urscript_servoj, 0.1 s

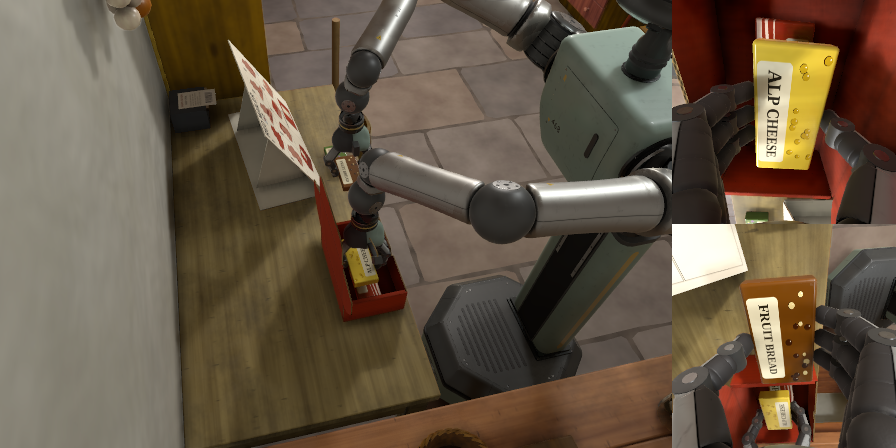R joints 116 36 -128 101 -64 17 -29, 547 -234 978, 0 1 -100, -100 -1 0, 54, tips 0 -37 145, 23 35 146, 0 35 147, -23 35 147. L joints 100 3 -117 75 -66 15 -16, 574 2 914, 0 0 -100, 100 2 0, 57, tips 0 42 145, 23 -33 147, 0 -33 147, -23 -33 146. Torso joints 766. Base. Camera 796 666 1961, -14 -59 -79, -97 22 1
servoj([2.0282, 0.6223, -2.2328, 1.7607, -1.1183, 0.2887, -0.4987]) # right
rq_move(145) # right
set_thumb([0.000, -0.037, 0.145]) # right
set_index([0.023, 0.035, 0.146]) # right
set_middle([0.000, 0.035, 0.147]) # right
set_ring([-0.023, 0.035, 0.147]) # right
servoj([1.7382, 0.0545, -2.0465, 1.3171, -1.1521, 0.2701, -0.2714]) # left
rq_move(140) # left
set_thumb([0.000, 0.042, 0.145]) # left
set_index([0.023, -0.033, 0.147]) # left
set_middle([0.000, -0.033, 0.147]) # left
set_ring([-0.023, -0.033, 0.146]) # left
set_torso([0.766])
set_base([0.000, 0.000, 0.0000])

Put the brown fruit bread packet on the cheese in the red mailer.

servoj([2.0293, 0.6236, -2.2324, 1.7627, -1.1188, 0.2883, -0.4981]) # right
rq_move(176) # right
set_thumb([0.000, -0.031, 0.144]) # right
set_index([0.023, 0.032, 0.146]) # right
set_middle([0.000, 0.031, 0.146]) # right
set_ring([-0.023, 0.031, 0.146]) # right
servoj([1.6921, 0.0462, -2.0646, 1.2969, -1.1217, 0.2353, -0.2763]) # left
rq_move(170) # left
set_thumb([0.000, 0.036, 0.145]) # left
set_index([0.023, -0.029, 0.147]) # left
set_middle([0.000, -0.030, 0.146]) # left
set_ring([-0.023, -0.031, 0.146]) # left
set_base([0.000, 0.000, 0.0002])
